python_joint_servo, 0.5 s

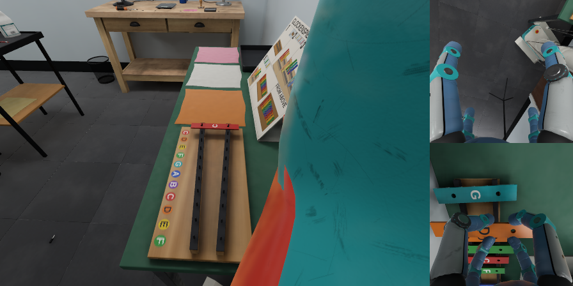R joints -17 94 -86 116 -29 -25 130, -64 -516 56, 0 -2 -100, 95 -31 0, 31, tips 0 -22 122, 22 0 122, 0 22 121, -22 0 121. L joints 89 60 -59 88 -79 107 -41, 485 271 509, 0 -1 -100, 0 -100 1, 126, tips 0 73 123, 73 0 123, 0 -73 123, -73 0 123. Torso joints 646. Base. Head -60 45. Camera 116 -71 423, 35 -61 -71, -87 -50 0
right.servo_j([-0.293, 1.645, -1.501, 2.026, -0.509, -0.437, 2.273])
right.gripper.move(0.031)
right.move_thumb(0.000, -0.022, 0.122)
right.move_index(0.022, 0.000, 0.122)
right.move_middle(0.000, 0.022, 0.121)
right.move_ring(-0.022, 0.000, 0.121)
left.servo_j([1.551, 1.055, -1.032, 1.536, -1.375, 1.873, -0.708])
left.gripper.move(0.126)
left.move_thumb(0.000, 0.073, 0.123)
left.move_index(0.073, 0.000, 0.123)
left.move_middle(0.000, -0.073, 0.123)
left.move_ring(-0.073, 0.000, 0.123)
torso.move(0.646)
base.move(0.000, 0.000, 0.000)
head.move(-1.047, 0.784)

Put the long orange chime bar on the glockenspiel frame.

right.servo_j([-0.010, 1.734, -1.561, 2.253, 0.004, -0.535, 1.878])
right.gripper.move(0.016)
right.move_thumb(0.000, -0.006, 0.113)
right.move_index(-0.003, 0.000, 0.107)
right.move_middle(0.000, -0.003, 0.108)
right.move_ring(0.001, 0.000, 0.109)
head.move(-1.047, 0.783)
